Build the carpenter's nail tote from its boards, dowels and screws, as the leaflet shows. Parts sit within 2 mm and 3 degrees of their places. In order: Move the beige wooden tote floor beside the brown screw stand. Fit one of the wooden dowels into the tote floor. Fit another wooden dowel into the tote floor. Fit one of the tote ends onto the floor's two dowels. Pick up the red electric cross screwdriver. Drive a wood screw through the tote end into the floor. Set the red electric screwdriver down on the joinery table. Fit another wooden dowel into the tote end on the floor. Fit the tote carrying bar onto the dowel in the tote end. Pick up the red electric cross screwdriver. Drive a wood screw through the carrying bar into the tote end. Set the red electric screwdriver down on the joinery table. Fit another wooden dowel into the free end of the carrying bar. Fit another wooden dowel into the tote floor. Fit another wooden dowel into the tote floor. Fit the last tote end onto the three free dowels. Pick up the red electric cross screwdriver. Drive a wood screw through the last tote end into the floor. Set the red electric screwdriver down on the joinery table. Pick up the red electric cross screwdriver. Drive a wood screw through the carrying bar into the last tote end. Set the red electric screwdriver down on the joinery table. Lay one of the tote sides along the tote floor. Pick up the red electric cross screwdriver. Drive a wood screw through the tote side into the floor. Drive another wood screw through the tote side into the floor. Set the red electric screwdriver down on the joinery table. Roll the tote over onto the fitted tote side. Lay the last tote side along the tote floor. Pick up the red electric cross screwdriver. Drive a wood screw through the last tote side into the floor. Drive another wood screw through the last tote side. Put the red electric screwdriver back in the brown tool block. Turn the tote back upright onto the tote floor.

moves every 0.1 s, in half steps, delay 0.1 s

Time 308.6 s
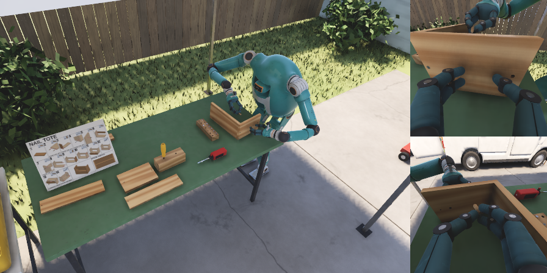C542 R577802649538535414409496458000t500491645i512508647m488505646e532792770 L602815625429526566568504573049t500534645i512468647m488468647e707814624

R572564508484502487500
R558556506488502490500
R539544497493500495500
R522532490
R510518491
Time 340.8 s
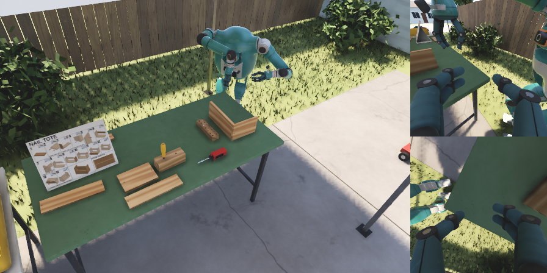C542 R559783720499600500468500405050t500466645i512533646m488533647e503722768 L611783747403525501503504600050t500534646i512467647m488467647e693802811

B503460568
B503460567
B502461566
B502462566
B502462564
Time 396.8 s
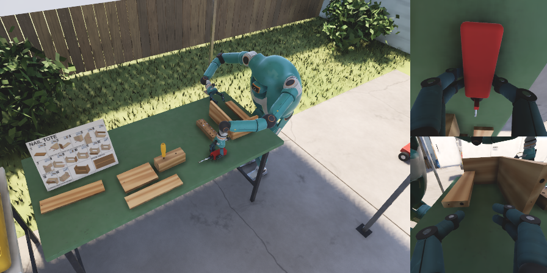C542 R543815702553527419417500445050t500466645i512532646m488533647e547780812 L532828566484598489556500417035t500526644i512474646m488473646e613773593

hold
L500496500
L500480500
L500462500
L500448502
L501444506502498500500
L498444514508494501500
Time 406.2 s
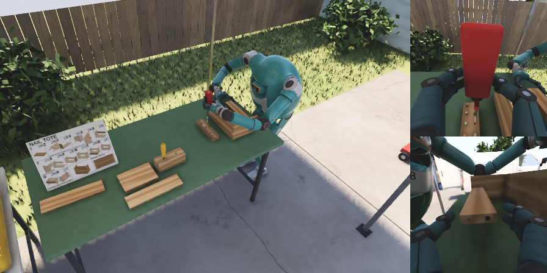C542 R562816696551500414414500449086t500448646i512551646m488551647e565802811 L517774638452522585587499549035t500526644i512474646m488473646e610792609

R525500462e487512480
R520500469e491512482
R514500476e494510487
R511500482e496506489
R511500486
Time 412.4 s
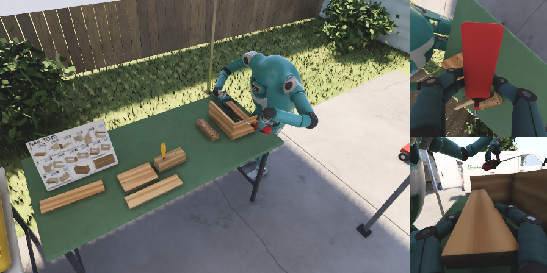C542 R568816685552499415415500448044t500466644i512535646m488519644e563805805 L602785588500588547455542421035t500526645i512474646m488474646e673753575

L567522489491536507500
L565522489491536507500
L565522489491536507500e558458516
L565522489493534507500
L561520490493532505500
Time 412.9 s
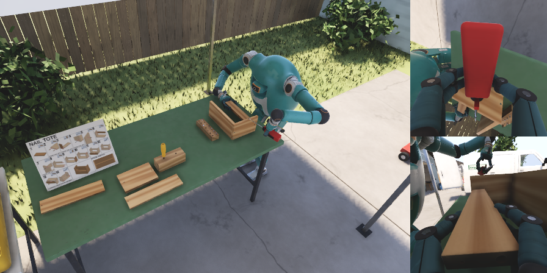C542 R568816685552499415415500448044t500466644i512535646m488519644e563805805 L620791585508592538429532437035t500526644i512474646m488474646e688744579

L550520492493528505500
L536510494493520503500
L519504497
L504500499500502500500
hold
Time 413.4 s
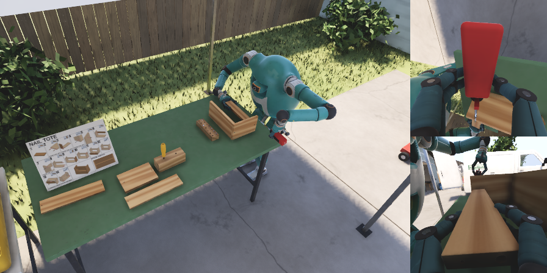C542 R568816685552499414414500448044t500466644i512536646m488519644e563805805 L628794584511594533419528448035t500526644i512474646m488474646e695741582

hold
hold
hold
Ri500465487m500500501
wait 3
L501514504498502500500
L502528511
L501538516
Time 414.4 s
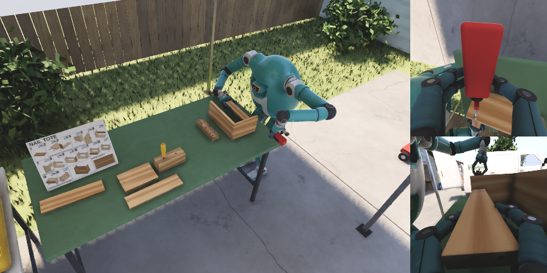C542 R568816685552499415415500448044t500467644i512536646m488520644e563805805 L628797585511594532419528448035t500526644i512474646m488474646e695742581

L501540518498500498500
L501544518
L501544518498502500500e502512500
L503544519496502499500
L503540517
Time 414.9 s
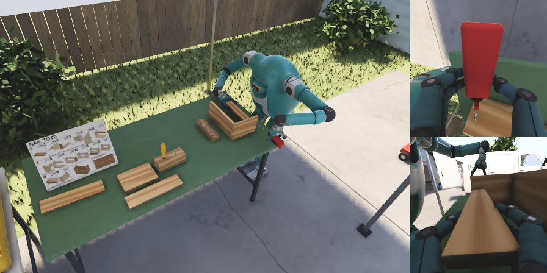C542 R568816685552499415415500448044t500467644i512536646m488520645e563805805 L629809590513594531419528449035t500526644i512474646m488474646e695747581

L502534514498500500500
L500530512
L499516508
L500504502
hold
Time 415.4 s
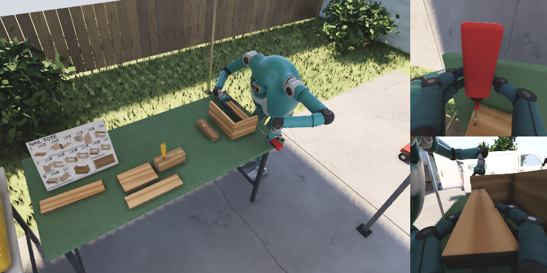C542 R568816685552499415415500448044t500467644i512536646m488520645e562805805 L629816593513595530419527449035t500526644i512474646m488474646e695750581

hold
L497498506
L494498511498502498500
L491496515
Ri500464487m500501502 L489496514
L492498511
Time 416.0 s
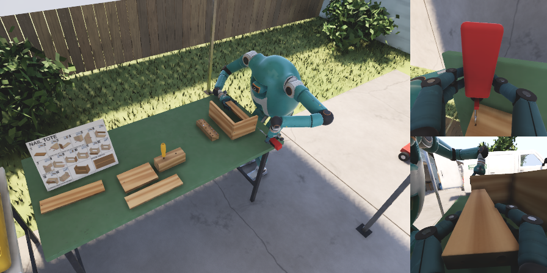C542 R568816685552499415415500448044t500467644i512536646m488520645e562805805 L628816595514595529419528449035t500526644i512474646m488474646e693752580

L495500507
hold
L499500504
Rt500534487i500466487 L497498506
L497498506
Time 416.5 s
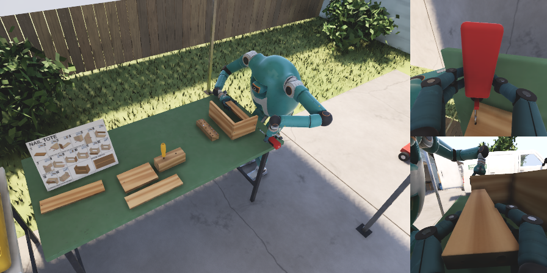C542 R568816685552499415415500448044t500467644i512536646m488520645e562805805 L627816597514595529419528449035t500526644i512474646m488474646e693753580

L495498505
L495498507
Rt500533488i500465487m500501501
hold
hold
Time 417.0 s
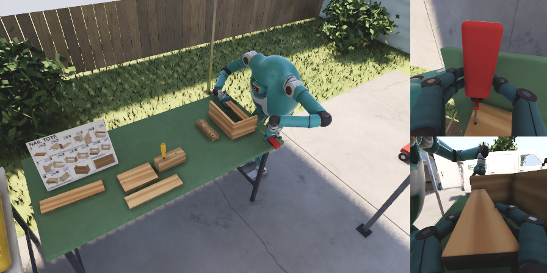C542 R568816686552499415415500448045t500467644i512536646m488520645e563805806 L626816597515595529419528449035t500526644i512474646m488474646e692754580

Ri500466488
hold
hold
hold
hold
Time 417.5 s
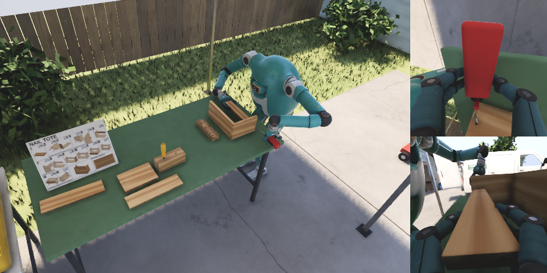C542 R568816686552499414414500448045t500467644i512536646m488521646e563805806 L626816597515595529419528449035t500526645i512474646m488474646e692754580

hold
hold
hold
L497498506
hold
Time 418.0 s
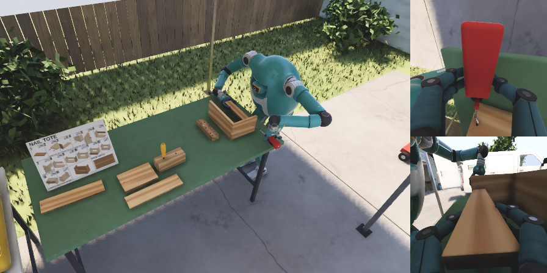C542 R568816686551499414414500449045t500467644i512537646m488521646e563805806 L626816597515595529419528449035t500526644i512474646m488474646e692754580

hold
hold
Ri500467489m500500501
hold
hold
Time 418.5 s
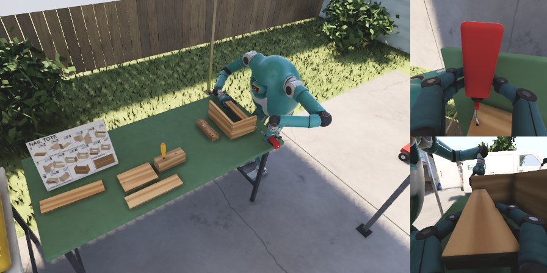C542 R567816686551499414414500449045t500467644i512537646m488521646e563805806 L626816597515595528419528449035t500526644i512474646m488474646e692754580

Ri500465488
hold
Rt500531489i500467489
hold
hold
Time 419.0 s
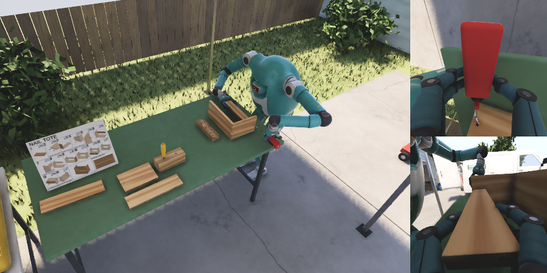C542 R567816686551499414414500449045t500468644i512537646m488521646e563805806 L626816597515595528419528449035t500526644i512474646m488474646e692754580

Ri500465489
hold
L500498502
Ri500467489 L502498498
L505498493
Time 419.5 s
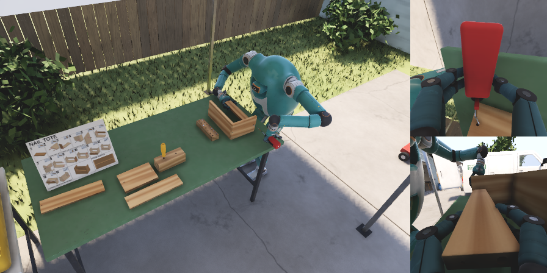C542 R568816686551499414414500449045t500468644i512537646m488521646e563805806 L626816597514595529419528449035t500526645i512474646m488474646e692753580

Ri500466489 L506498489
L506498489
hold
hold
hold
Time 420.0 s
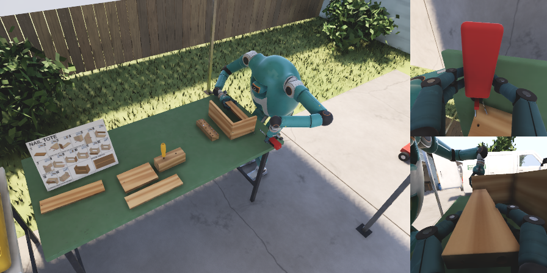C542 R568816685551499414414500449045t500468645i512537646m488522646e563805806 L628816595514595529419528449035t500526645i512474646m488474646e693752580

hold
Rt500530489i500467489
hold
Ri500466489
Ri500465488
L497498493
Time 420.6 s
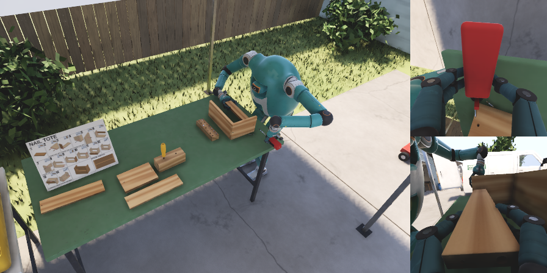C542 R568816685551499414414500449045t500468644i512537645m488522646e563805806 L628816595514595529419528449035t500526645i512474646m488474646e693752580

L496498487
Ri500466489 L496498485500502500500
L496498487
L497498491
hold
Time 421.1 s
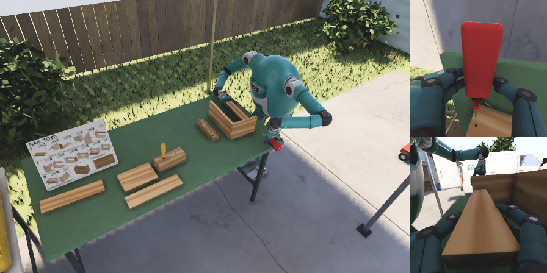C542 R568816685551499414414500449045t500468644i512537646m488522646e563805806 L627816592514595529418528450035t500526645i512474646m488474646e692753580

L500498500
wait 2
R497500504
R494500509
R491500515
R491500517
R491500515
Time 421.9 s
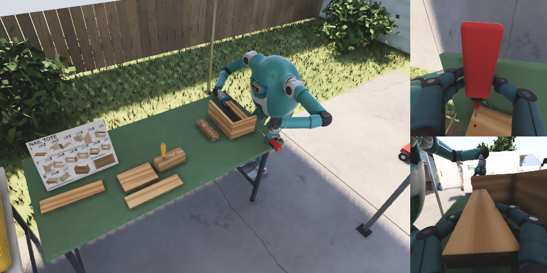C542 R567816687551499414414500449045t500468644i512537646m488522646e563804807 L627816592514595529418528450035t500526645i512474646m488474646e692753580

R491500515
R491500515
R491500515
hold
hold
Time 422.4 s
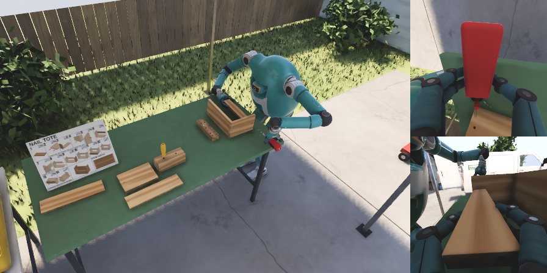C542 R565816691552499414414500448045t500468644i512537646m488522646e564803809 L627816592514595529418528450035t500526645i512474646m488474646e692753580

hold
Rt500523493i500474493
Rt500508498i500491498
Rt500499500i500501500m500501500
Rt500498500i500502500m500503500
Rt500497500i500503500m500504500
Rt500497500i500503500m500506500
Rt500488500i500512500m500525500 Lt500463482i500534485
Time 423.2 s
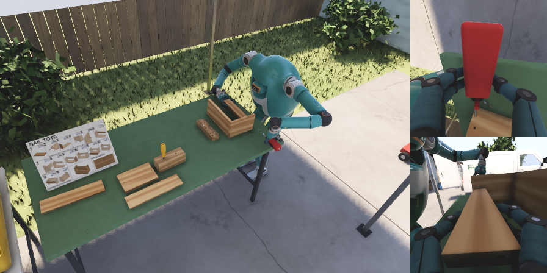C542 R565816691551500414414500449052t500464645i512541645m488524646e564803809 L627816592514595529418528450035t500526645i512474646m488474646e692753580

Rt500486501i500515501m500533500
Ri500512501m500533499
Ri500504501m500519498
Ri500498500m500501500
Ri500495500m500492501
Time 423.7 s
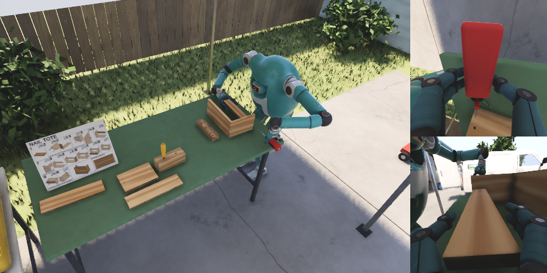C542 R565816691551500414414500449089t500450646i512554647m488558645e564803809 L627816592514595529418528450035t500526645i512474646m488474646e692753580

Ri500495500
hold
Rm500497500
L500494500
Rm500499500 L503478496
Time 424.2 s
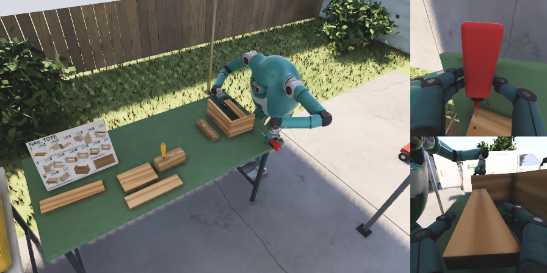C542 R565816691551500414414500449083t500450646i512549647m488549646e564803809 L627816592514595529418528450035t500526645i512474646m488474646e692753580

L503462492
L492456488498494500500
L476460486498486502500
L452478486496476501500
L433498487494468501500
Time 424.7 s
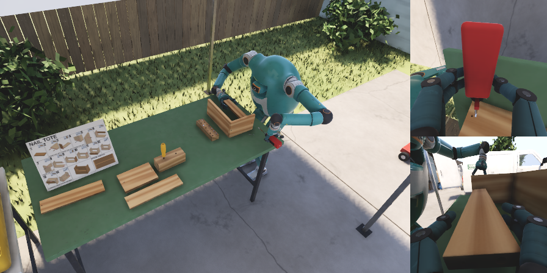C542 R565816691551500414414500449082t500450646i512549647m488549646e564803809 L622807589511595529424526441035t500526645i512474646m488474646e690750579

L423508489494464501500
L423510489494464501500
L423510489492464501500
L423510489491464503500
L421510489493464503500
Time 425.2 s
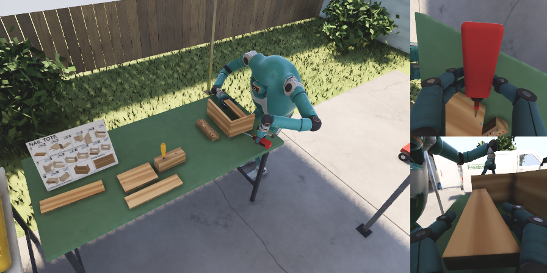C542 R565816691551500414414500449082t500450646i512549647m488549646e564803809 L601810586501597524447521418035t500526645i512474646m488474646e674763576

L423510489493464503500
L422510491491464503500
L422510491491464503500
L423510489494464501500
L423508489494464501500
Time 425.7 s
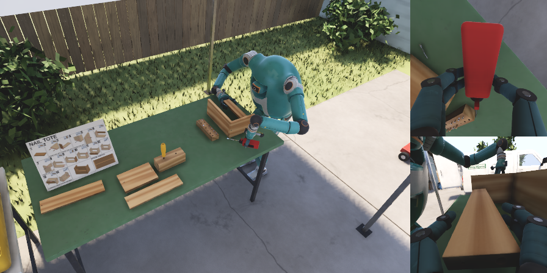C542 R565816691551500414414500449082t500450646i512549647m488549646e564803809 L579814582492598517478515404035t500526645i512474646m488474646e657770576

L423508489491464503500
L422510491491464503500
L422510491493464503500
L422508491493464503500
L423508489492464501500
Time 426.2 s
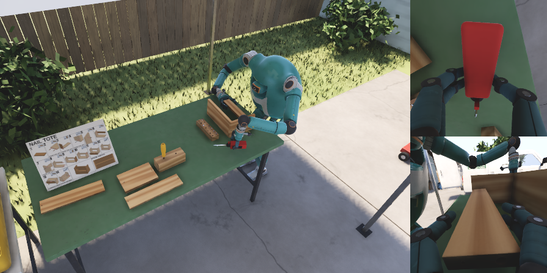C542 R565816691551500414414500449082t500450646i512549647m488549646e564803809 L558817579486599507511509401035t500526645i512474646m488474646e639773580

L423510489492464501500
L420510490493464503500
L422510491493464503500
L422508491491464503500
L424510491491466503500
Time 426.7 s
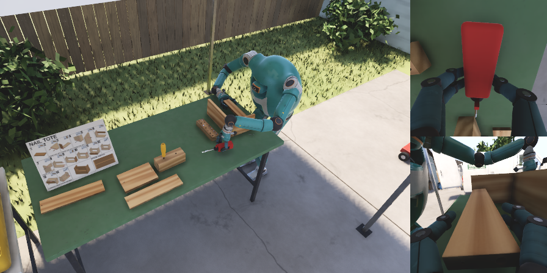C542 R565816691551500414414500449082t500450646i512549647m488549646e564803809 L537820575485599496544503410035t500526645i512474646m488474646e619772589

L441518492494472501500
L460524495496480501500
L480528497
L494528499
L500524500500500500500
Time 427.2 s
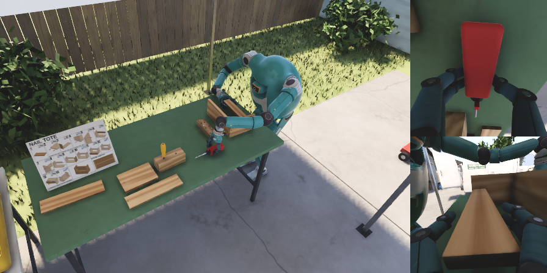C542 R565816691551500414414500449082t500450646i512549647m488549646e564803809 L527827574485598490557500418035t500526645i512474646m488474646e608772597

L502516500
L500506500
hold
R500500500
hold
L502508500t500471488i500526490m500526490
Lt500490497i500509498m500509498
Lt500501500i500499500m500499500
Lt500502500i500498500m500498500
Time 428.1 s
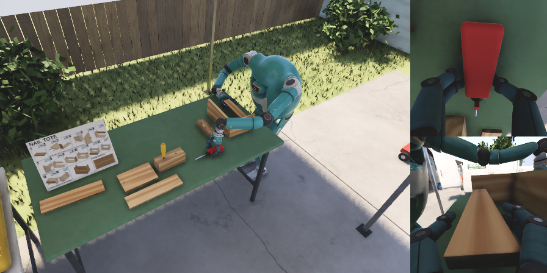C542 R565816691551500414414500449082t500450646i512549647m488549646e564803809 L527829574485598490557501418037t500527645i512473646m488473646e608773597

Lt500503500i500497500m500497500
Lt500503500i500496500m500496500
Lt500513500i500487500m500488500
Li500485500
Li500485500
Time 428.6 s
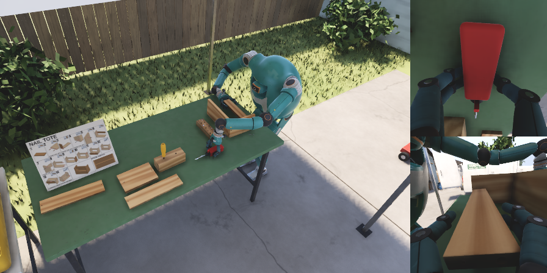C542 R565816691551500414414500449082t500450646i512549647m488549646e564803809 L527829574485598490557501418053t500536645i512466646m488465646e608773597

Lt500504501i500489500
hold
hold
hold
Li500500501
Li500501501
